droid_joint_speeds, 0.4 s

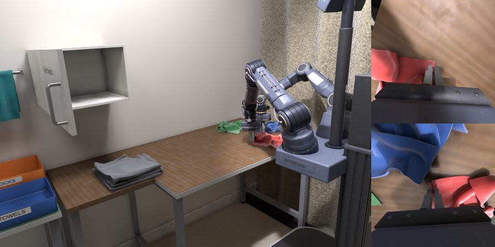R joints 12 62 24 76 -50 61 -75, 556 -174 40, -7 -2 -100, -95 -31 7, 6. L joints -23 62 -4 85 -16 43 -23, 488 2 40, -6 -5 -100, 84 54 -7, 4. Torso joints 537. Base. Camera -675 1281 665, 80 -54 -28, -57 -82 -6

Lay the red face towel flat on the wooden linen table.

[0.03, -0.27, 0.07, 0.22, 0.03, -0.05, 0.00, 0.99, -0.10, -0.24, 0.02, 0.14, -0.18, 0.09, -0.22, 1.00, 0.000, 0.000, 0.000, 0.000]
